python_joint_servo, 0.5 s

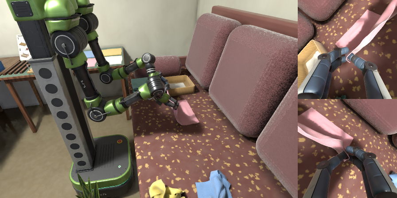R joints 11 1 119 37 -108 40, 559 -218 838, 70 7 -71, 50 -75 42, 0, tips 0 -6 145, 12 5 148, -12 2 147. L joints -18 6 114 33 -100 53, 555 2 836, 65 -23 -72, -66 -64 -40, 0, tips 0 4 145, 12 -5 147, -12 -3 146. Torso joints 519. Base. Camera 322 -1043 1454, 9 83 -55, 99 -14 -5
right.servo_j([0.184, 0.025, 2.076, 0.642, -1.890, 0.697])
right.gripper.move(0.000)
right.move_thumb(0.000, -0.006, 0.145)
right.move_index(0.012, 0.005, 0.148)
right.move_middle(-0.012, 0.002, 0.147)
left.servo_j([-0.318, 0.103, 1.981, 0.567, -1.746, 0.922])
left.gripper.move(0.000)
left.move_thumb(0.000, 0.004, 0.145)
left.move_index(0.012, -0.005, 0.147)
left.move_middle(-0.012, -0.003, 0.146)
torso.move(0.519)
base.move(0.000, 0.000, 0.000)

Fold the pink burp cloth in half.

right.servo_j([0.218, -0.143, 2.144, 0.623, -1.915, 0.654])
right.move_thumb(0.000, 0.021, 0.128)
right.move_index(0.012, -0.019, 0.135)
right.move_middle(-0.012, -0.020, 0.134)
left.servo_j([-0.376, -0.063, 2.055, 0.553, -1.721, 0.920])
left.move_thumb(0.000, -0.022, 0.129)
left.move_index(0.012, 0.016, 0.135)
left.move_middle(-0.012, 0.018, 0.135)
